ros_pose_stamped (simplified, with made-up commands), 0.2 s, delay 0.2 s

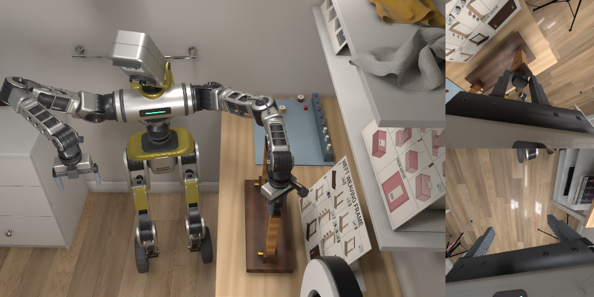R 376 -276 330, 0 0 -100, 0 100 0, 110. L 573 352 320, 0 0 -100, 48 -88 0, 41. Base. Camera 1449 25 1437, -72 13 -68, 17 99 0
right_pose: {position: {x: 0.3756, y: -0.2757, z: 0.3303}, orientation: {x: 0.001, y: 1.000, z: 0.000, w: 0.000}}
right_gripper: {position: 0.1100}
left_pose: {position: {x: 0.5732, y: 0.3523, z: 0.3201}, orientation: {x: -0.969, y: -0.247, z: 0.001, w: 0.002}}
left_gripper: {position: 0.0405}
base: {forward: 0.0000, left: 0.0000, turn_left: 0.000}

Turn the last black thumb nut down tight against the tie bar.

right_pose: {position: {x: 0.3758, y: -0.2755, z: 0.3305}, orientation: {x: 0.001, y: 1.000, z: 0.000, w: 0.001}}
left_pose: {position: {x: 0.5733, y: 0.3527, z: 0.3202}, orientation: {x: -0.780, y: -0.626, z: -0.002, w: 0.000}}
base: {forward: -0.0001, left: 0.0000, turn_left: 0.000}
